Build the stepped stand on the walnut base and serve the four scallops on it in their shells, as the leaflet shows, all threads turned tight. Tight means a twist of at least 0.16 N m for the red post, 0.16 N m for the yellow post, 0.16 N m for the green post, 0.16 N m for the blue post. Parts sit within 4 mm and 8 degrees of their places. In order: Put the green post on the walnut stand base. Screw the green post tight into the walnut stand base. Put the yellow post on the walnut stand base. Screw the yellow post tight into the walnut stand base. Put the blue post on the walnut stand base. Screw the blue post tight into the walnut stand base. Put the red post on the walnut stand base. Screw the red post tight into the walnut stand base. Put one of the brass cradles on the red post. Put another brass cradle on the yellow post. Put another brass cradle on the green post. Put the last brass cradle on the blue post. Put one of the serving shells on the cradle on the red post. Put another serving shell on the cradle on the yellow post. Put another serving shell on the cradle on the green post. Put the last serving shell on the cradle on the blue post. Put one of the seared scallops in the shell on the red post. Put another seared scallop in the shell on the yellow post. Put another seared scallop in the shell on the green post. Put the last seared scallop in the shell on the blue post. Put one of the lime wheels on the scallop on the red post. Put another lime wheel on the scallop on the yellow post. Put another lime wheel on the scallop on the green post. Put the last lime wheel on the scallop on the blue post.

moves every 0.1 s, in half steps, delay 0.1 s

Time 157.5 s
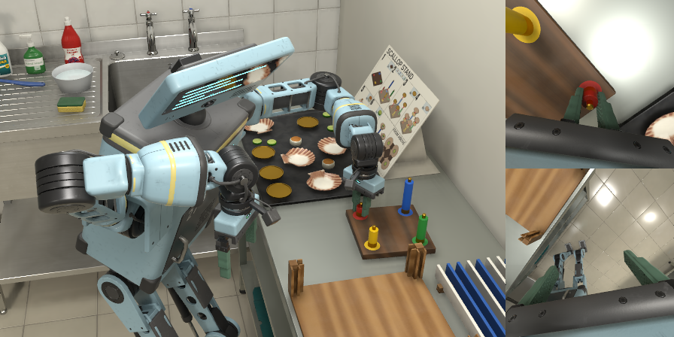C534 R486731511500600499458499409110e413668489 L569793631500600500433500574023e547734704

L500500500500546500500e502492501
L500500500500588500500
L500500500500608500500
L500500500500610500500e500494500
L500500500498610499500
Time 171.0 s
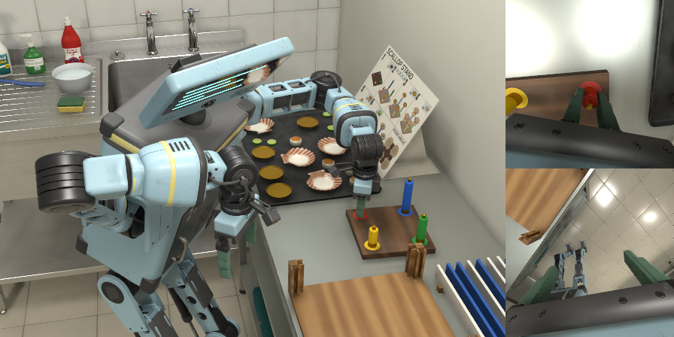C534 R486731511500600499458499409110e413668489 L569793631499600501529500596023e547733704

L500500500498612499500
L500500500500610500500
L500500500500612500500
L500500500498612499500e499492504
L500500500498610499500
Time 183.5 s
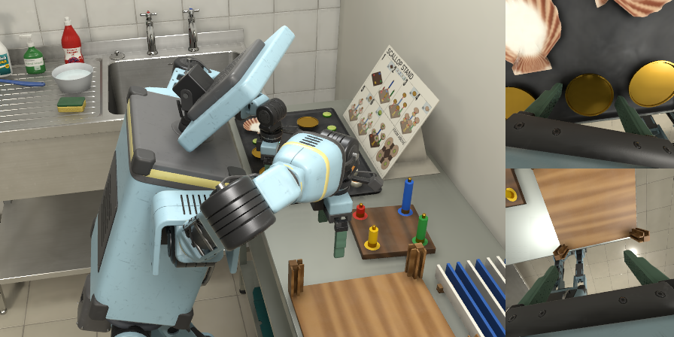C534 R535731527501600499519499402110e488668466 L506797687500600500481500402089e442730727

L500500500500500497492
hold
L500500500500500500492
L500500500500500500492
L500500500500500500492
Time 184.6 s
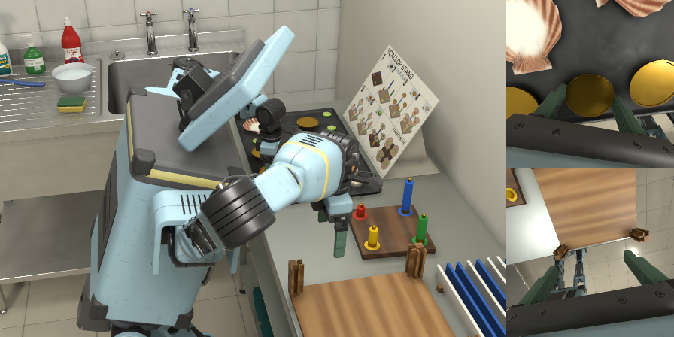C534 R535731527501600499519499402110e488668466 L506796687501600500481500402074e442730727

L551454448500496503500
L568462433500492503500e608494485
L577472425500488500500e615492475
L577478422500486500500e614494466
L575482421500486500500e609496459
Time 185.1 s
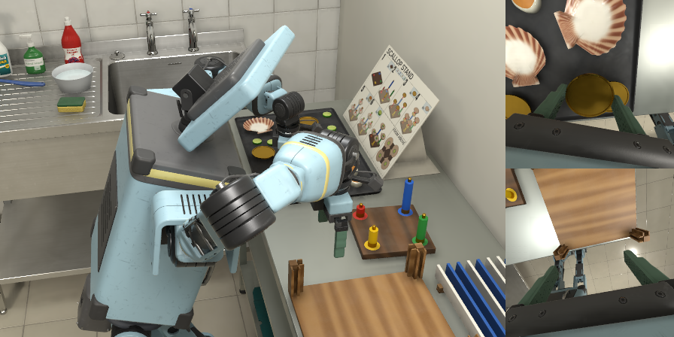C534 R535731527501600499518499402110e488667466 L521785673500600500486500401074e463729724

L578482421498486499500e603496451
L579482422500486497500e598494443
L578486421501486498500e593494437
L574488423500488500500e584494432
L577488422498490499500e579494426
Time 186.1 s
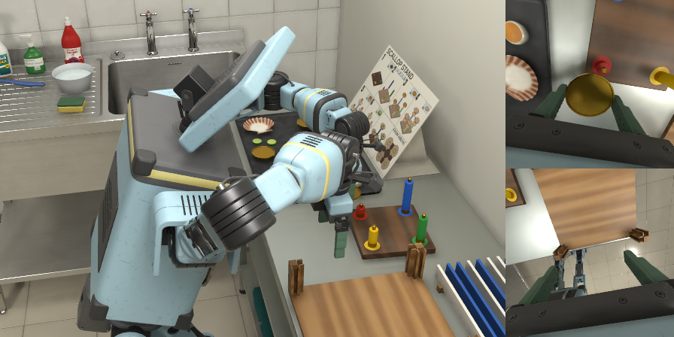C534 R535731527501600499519499402110e488668466 L559780633500600500506500400074e509727691

hold
hold
L500500500
hold
L503500500
L506500499
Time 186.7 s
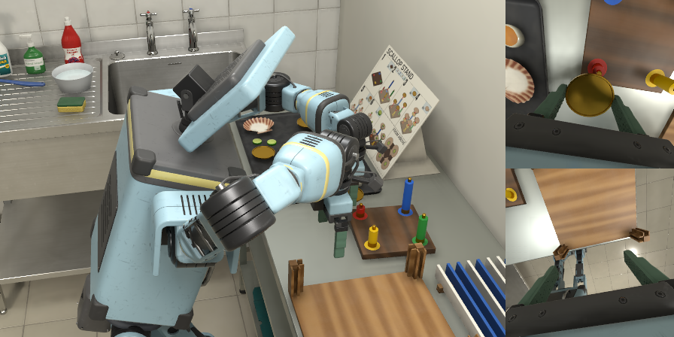C534 R535731527501600499519499402110e488668466 L560780633500600500506500400074e509727690

L508500499
L510500497
L510502497
L510502497
L510500497
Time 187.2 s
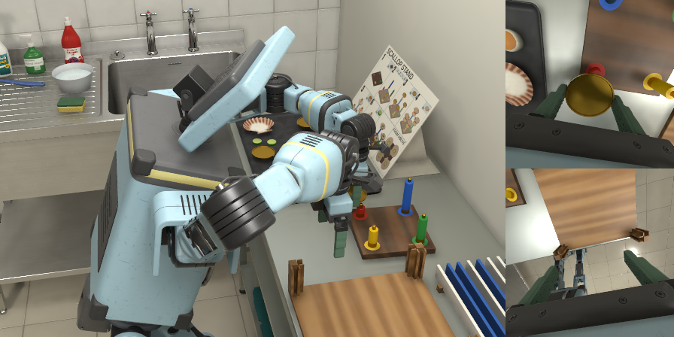C534 R535731527501600499519499402110e488668466 L563780632500600500506500400074e510727688

L511500498
L511500498
L510500497
L510500497
L510502497
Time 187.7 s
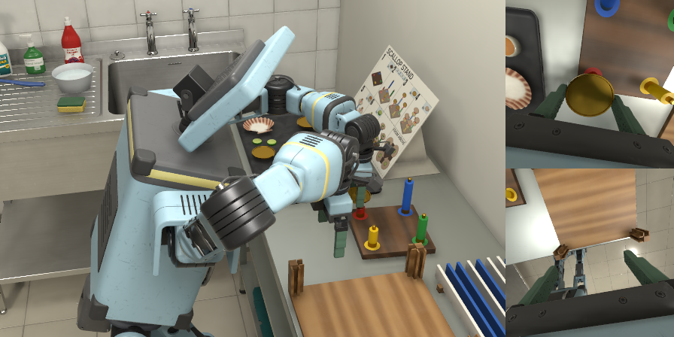C534 R535731527501600499519499402110e488668466 L565780632500600500506500400074e512727686

L510502497
L510500497
L510502497
L507504498
L503508500
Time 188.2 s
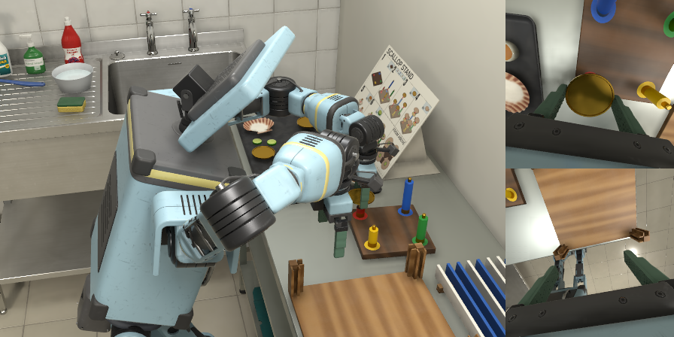C534 R535731527501600499519499402110e488668466 L568781631500600500506500400074e513728684

L502510501
L500510500
L500510500
L500510500
L500510500
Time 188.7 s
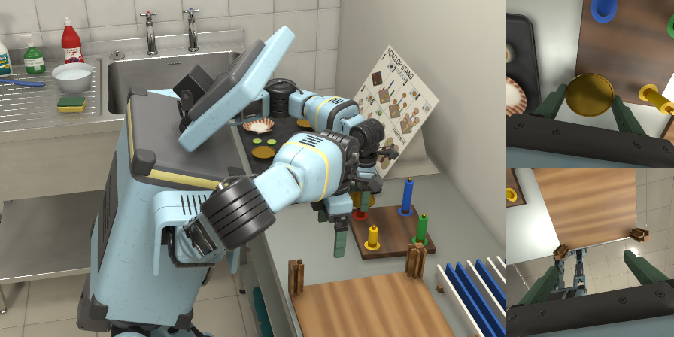C534 R535731527501600499519499402110e488668466 L568783631500600500506500400074e513729684

L500510500
L500510500
L500508500
hold
hold
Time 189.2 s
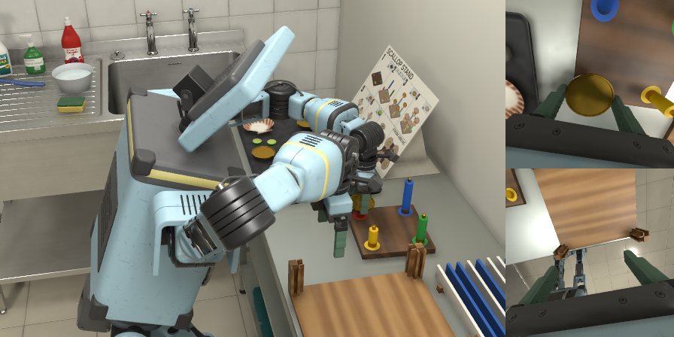C534 R535731527501600499519499402110e488668466 L568786631500600500506500400074e513730684

hold
L500500500
hold
hold
hold
L500500500500500500512
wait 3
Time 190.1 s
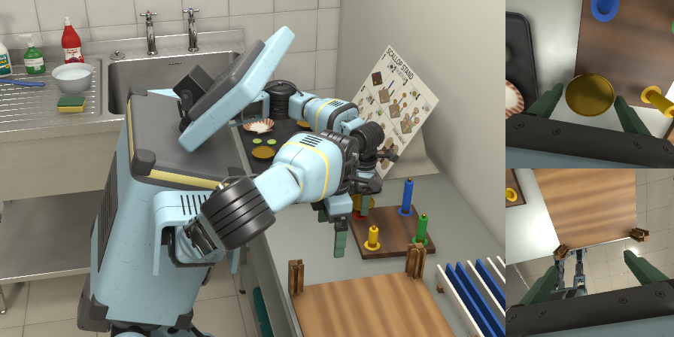C534 R535731527501600499519499402110e488668466 L568786631500600500506500400086e513730684

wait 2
L500484500
L496468502500500500497
L475464514500494500500
L447472528499488502500
L428488541499472502500
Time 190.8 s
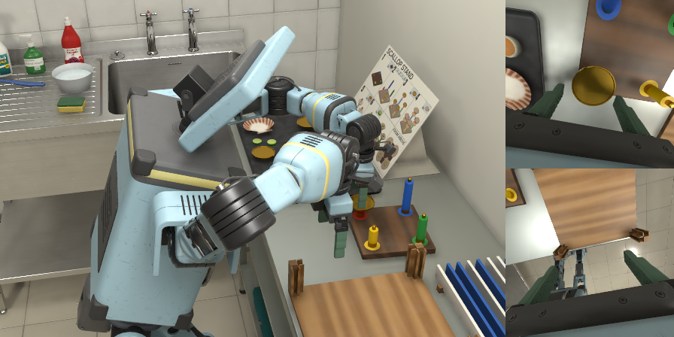C534 R535732527501600499519499402110e488668466 L565780633500600500509500400083e512728686

L417504549499454502500
L412514550499446502500e438502571
L412516550500444500500
L413516548502442501500
L412518550500442503500
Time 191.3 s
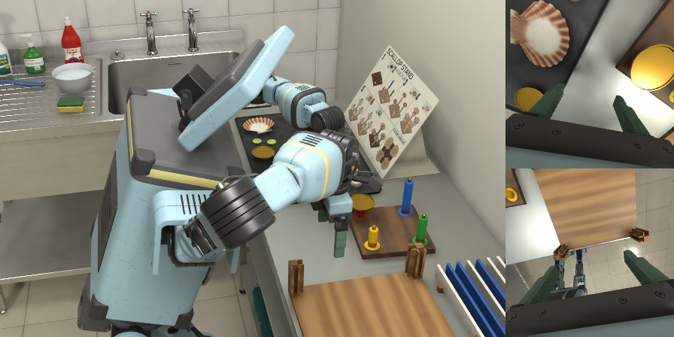C534 R535731527501600499518499402110e488668466 L542781646501600500552499414083e496728705

L413516551499442502500
L415518549499442502500
L417522546499452502500
L424528543500464503500
L442532532500478503500
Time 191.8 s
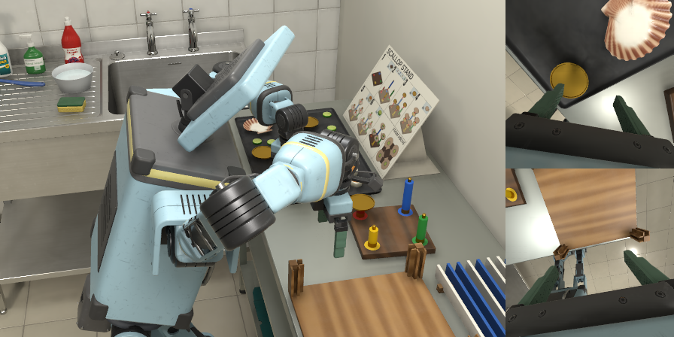C534 R535731527501600499519499402110e488668466 L518787659501600500586499450083e474731719

L463532520
L483520510
L496506505500500500500
L500502500
hold
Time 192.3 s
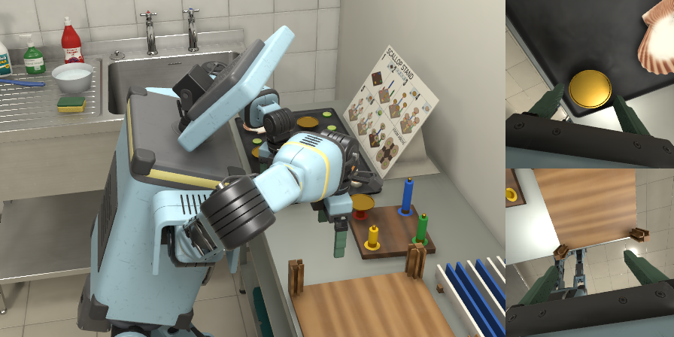C534 R535731527501600499519499402110e488668466 L512792663500600500590500456083e464733723

hold
L500504500
L502508501
L503512500
L503512500
L500512500
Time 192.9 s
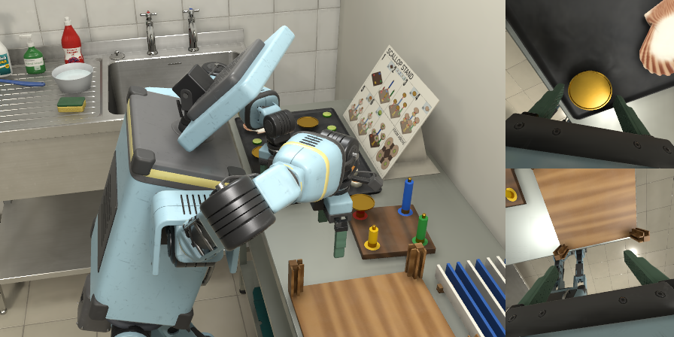C534 R535731527501600499519499402110e488668466 L512793663500600500590500456083e464734723

L500510500
L500510500
L500512500
L500512500
L500510500
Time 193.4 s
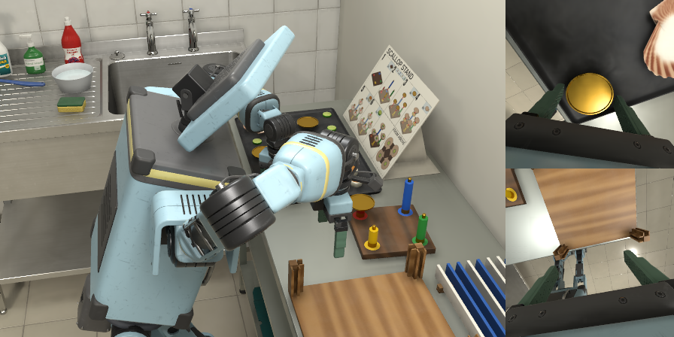C534 R535731527501600499519499402110e488668466 L512797663500600500590500456083e464735723

hold
hold
L500500500500500500492
hold
L500500500500500500493
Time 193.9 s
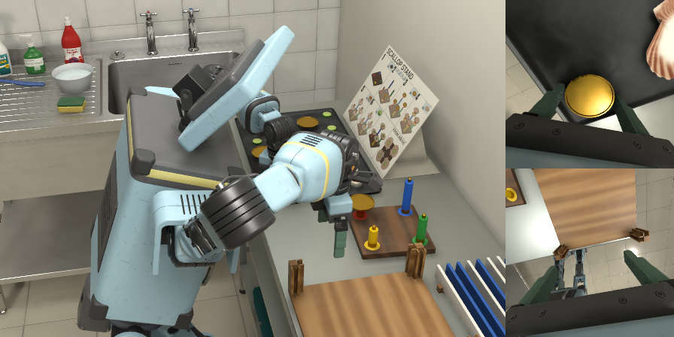C534 R535731527501600499519499402110e488668466 L512798663500600500590500456076e464735723

hold
hold
hold
L500480500e502486501
L504462495
L519452477500504500500
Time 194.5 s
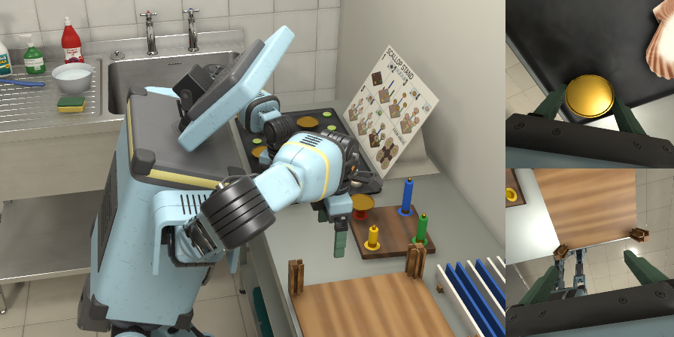C534 R535732527501600499519499402110e488668466 L512797663500600500590500456075e465734723

L536448454500508500500
L550454438502514501500
L560462428500522500500
L560468425500528500500e592484446
L560470425500532500500e586482439
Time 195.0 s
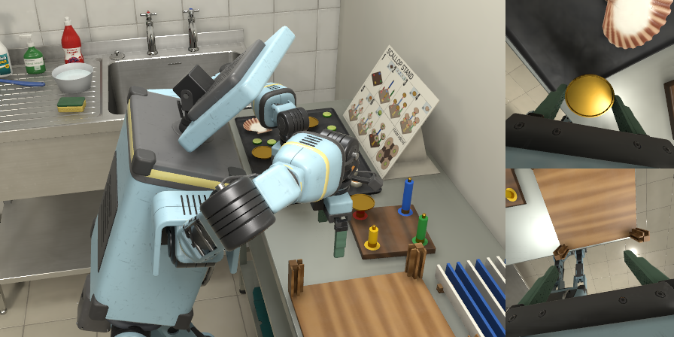C534 R535731527501600499518499402110e488668466 L520785652500600500586500448075e482731715

L560472425501532498500e582484436
L560474425498532499500e573486434
L559472426498532499500
L560468425500530497500
L558472424501530498500
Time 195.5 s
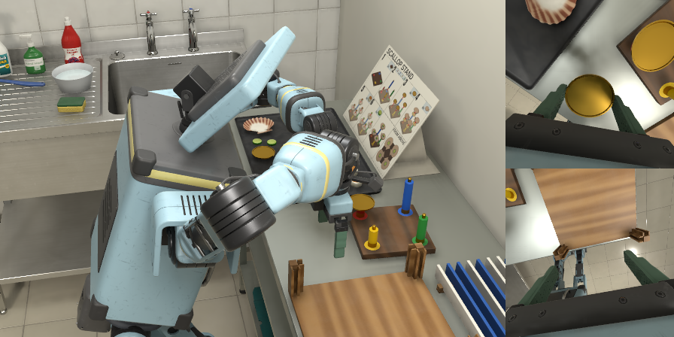C534 R535731527501600499519499402110e488668466 L539776630500600500564500424075e504726697

L560472425500532500500
L561474426500532500500
L560480425500528497500
L560490425500522497500e534486413
L559502429500518497500e528492414
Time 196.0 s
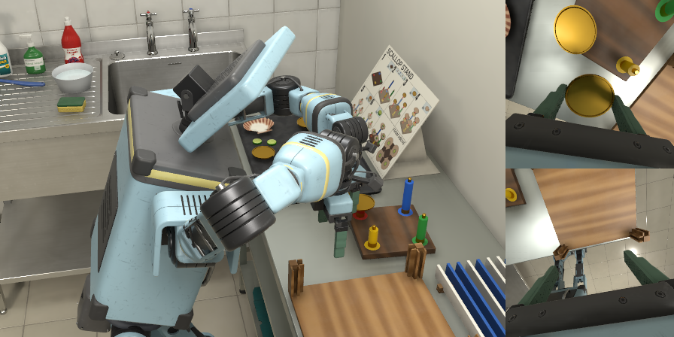C534 R535731527501600499519499402110e488668466 L555770609499600500540500408075e517723674

L542522449e518506439
L523536472498502499500
L509526491
L503510500500500500500
hold
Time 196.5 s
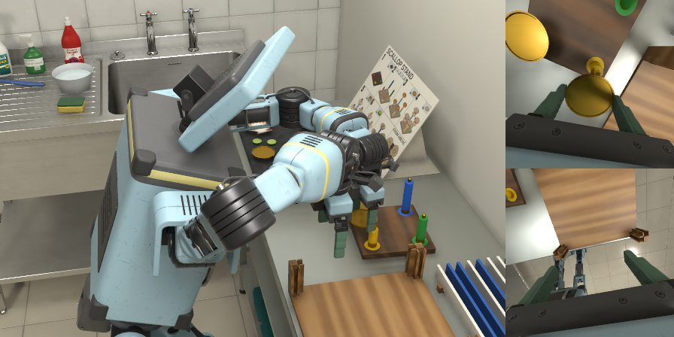C534 R535732527501600499519499402110e488668466 L564774597500600500532500405075e522724660

hold
hold
L506500502
L510500503
L512500501
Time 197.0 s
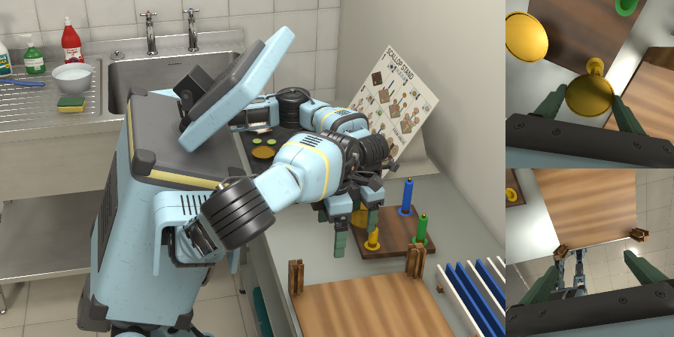C534 R535731527501600499519499402110e488668466 L565775597500600500532500405075e522724660

L512500501
L510500500
L510500500
L512500501
L510500503
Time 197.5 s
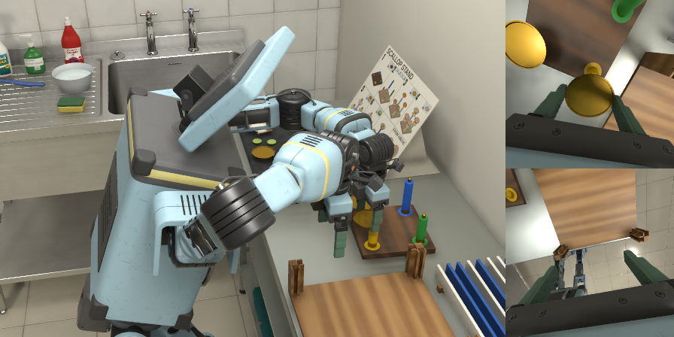C534 R535731527501600499519499402110e488668466 L568775597500600500532500405075e522725658

L510500503
L512500501
L510500500
L510502500
L509504501
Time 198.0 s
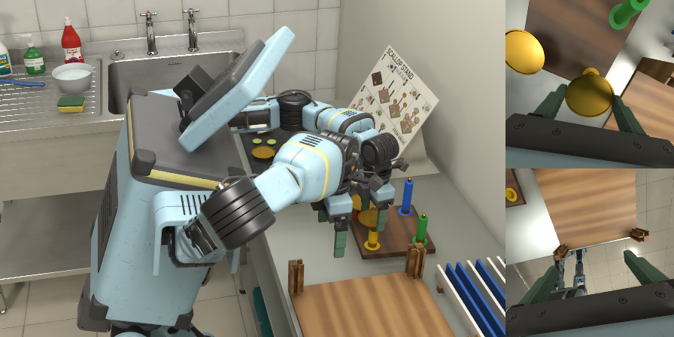C534 R535731527501600499519499402110e488668466 L571775598500600500532500405075e522725657

L507506500
L504508501
L500510500
L500510500
L500510500
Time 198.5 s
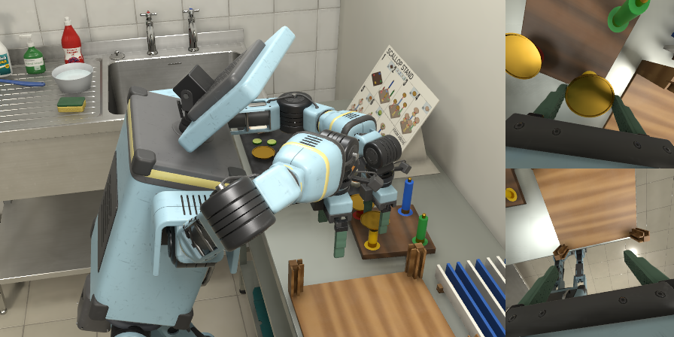C534 R535731527501600499519499402110e488668466 L572777598500600500532500405075e522726656

L500510500
L500510500
L500510500
L500510500
hold
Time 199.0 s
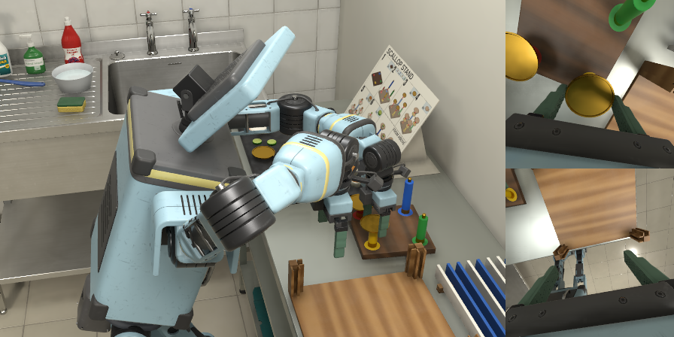C534 R535731527501600499519499402110e488668466 L572780598500600500532500405075e522727656

hold
L500500500
hold
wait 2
L500500500500500500511
hold
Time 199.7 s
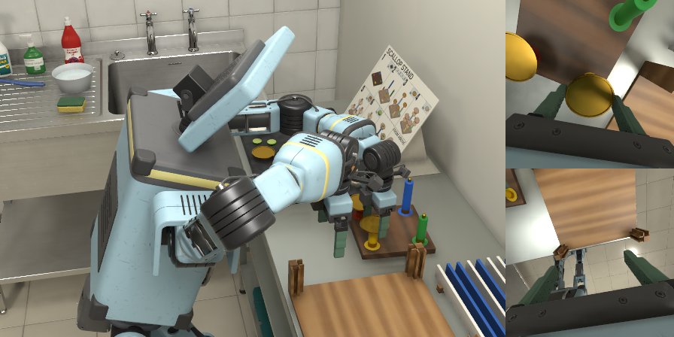C534 R535731527501600499519499402110e488668466 L572780598500600500532500405075e522728656

hold
hold
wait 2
L500482500
L496464505500500500503
L480456530
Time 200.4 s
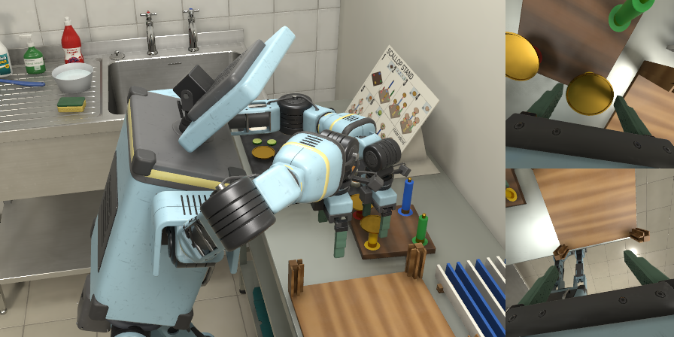C534 R535731527501600499519499402110e488668466 L572777598500600500532500405086e522727656

L462464559
L449476579500498500500
L442492589500496500500e465496603
L439500594500496500500e456498604
L439502594499494502500e447502600
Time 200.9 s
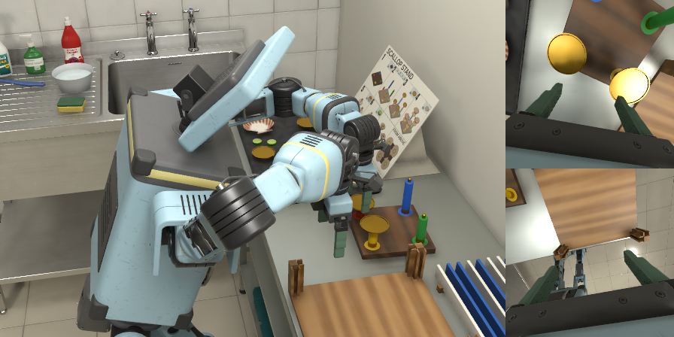C534 R535732527501600499519499402110e488668466 L561771616501600500534500406089e517724675

L439502594500494503500
L439502594500494503500
L436506594500492503500
L439502594500492500500
L439502594500492500500
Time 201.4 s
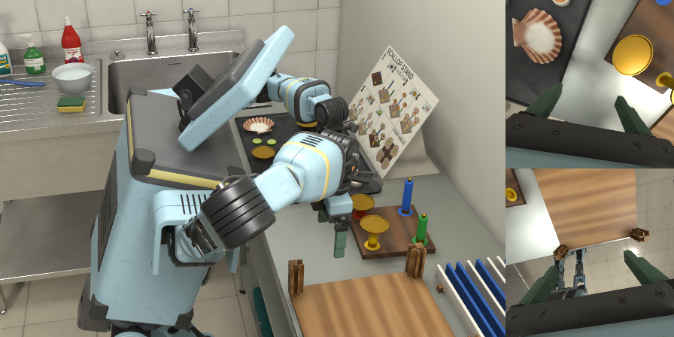C534 R535732527500600499519499402110e488668466 L544771642500600500540500408089e500725701

L440502592500494503500e414498566
L439502594500494503500e405496562
L438500591500492500500
L437500590500492500500
L434504590502492501500
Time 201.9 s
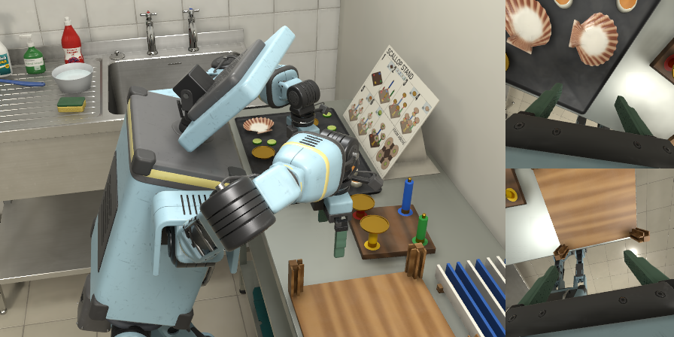C534 R535731527501600499519499402110e488668466 L527771667501600500546499411089e475726719

L432502589500492500500
L429502587500494500500
L426502585500494500500
L424502581502492501500
L422502577502492501500
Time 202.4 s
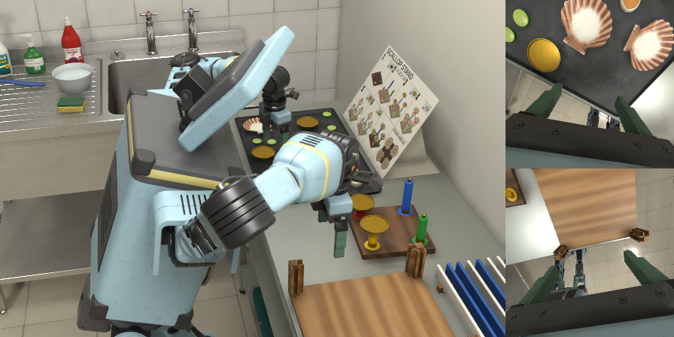C534 R535731527501600499519499402110e488668466 L509772689501600500551499414089e443727727

L417502573500492500500
L412500567500492500500e382500476
L407500563499494502500e386504466
L403502555499494502500e390502457
L401504551e393504449
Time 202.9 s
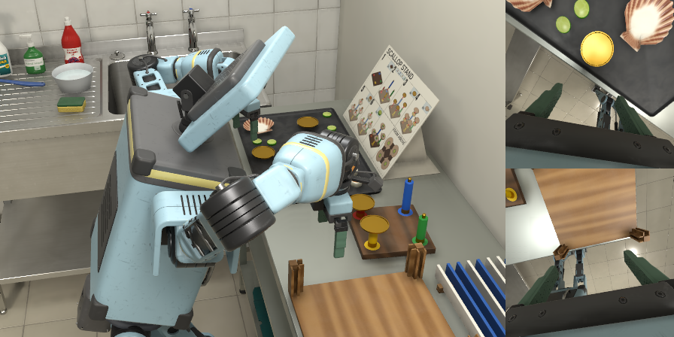C534 R535732527501600499519499402110e488668466 L483773710500600499557499418089e411726722

L403506548503496500500
L408514544
L428522534
L452528525
L478520513e482506484
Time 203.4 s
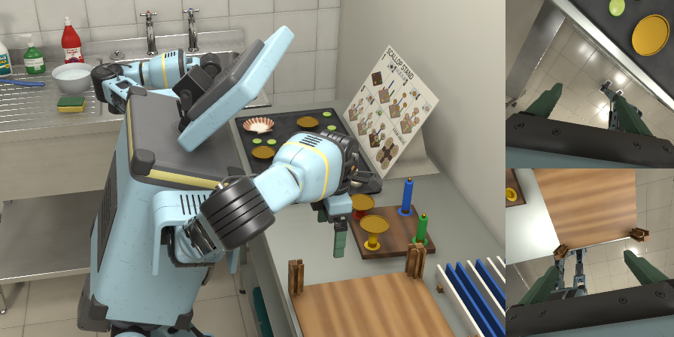C534 R535731527501600499518499402110e488668466 L460776721501600500559500420089e386726707

hold
L500500500
hold
B501500499
B505500489
B512501472
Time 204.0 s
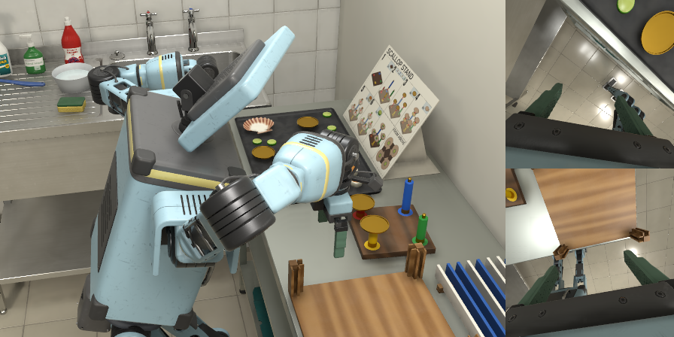C534 R535731527501600499518499402110e488668466 L458778722500600501559500420089e384727705

B520501455
B524501446
B524501446
B520501455
B512500472
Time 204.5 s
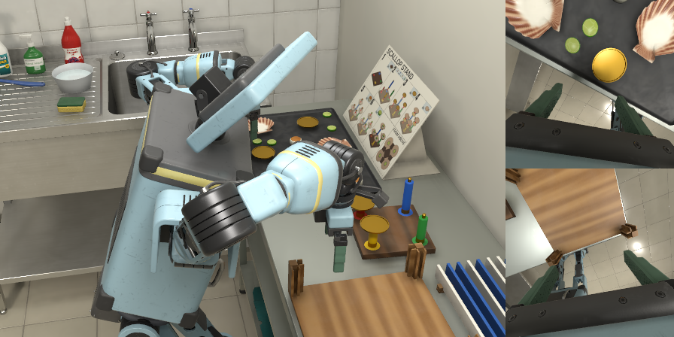C534 R536732516500600499505499400110e479668462 L487778720500600500548500412089e414727715

hold
hold
hold
hold
hold
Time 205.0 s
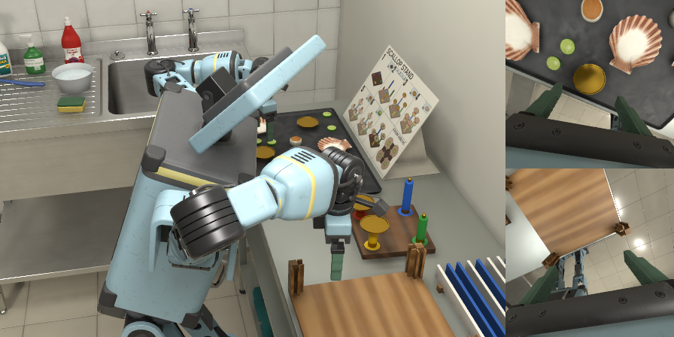C534 R534731510501600499498499400110e476668461 L500778717500600501542500409089e424727716

hold
hold
hold
hold
hold
